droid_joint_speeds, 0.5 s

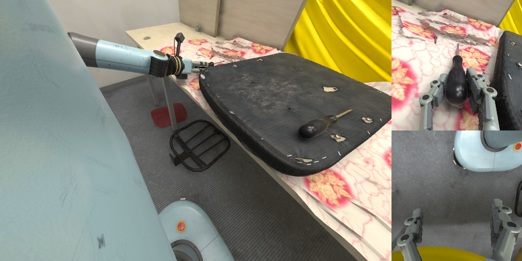R joints -24 0 133 0 -105 0, 217 -242 704, 0 0 -100, 0 100 0, 104. L joints -23 52 97 -45 -14 -65, 470 541 777, 93 14 -35, 24 -94 24, 33. Torso joints 394. Camera 117 63 1063, 35 52 -78, 83 -55 0

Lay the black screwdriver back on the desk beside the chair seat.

[0.00, 0.00, 0.00, 0.00, 0.00, 0.00, 0.00, 0.02, -0.04, -0.04, -0.06, 0.03, 0.01, 0.72, 0.000]
